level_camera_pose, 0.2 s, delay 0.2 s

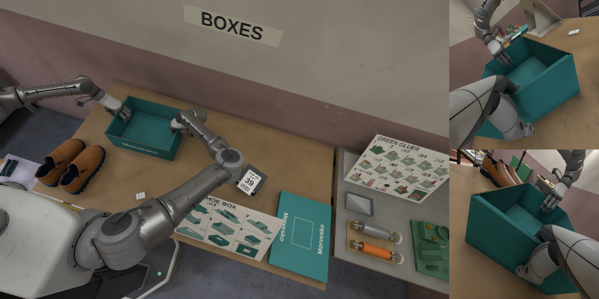R -167 1003 585, 0 100 0, -97 0 24, 9, tips 16 34 134, 26 59 136, 6 59 135, -11 59 132. L -491 983 669, 0 100 1, -97 0 24, 43, tips 14 -21 134, 25 -81 135, 7 -81 135, -11 -82 131. Base. Camera 1062, 8 89 45, 100 -9 0
R458751396500600500403500524009t500500500i500500500m500500500r500500500 L377746417500600501403500524043t500500500i500500500m500500500r500500500 B500500500

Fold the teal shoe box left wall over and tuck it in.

R459731395500600500403500525029t498490500i500514500m500513500r500512499 L377726418500600500403500523062t498509500i500491500m500491500r500492500
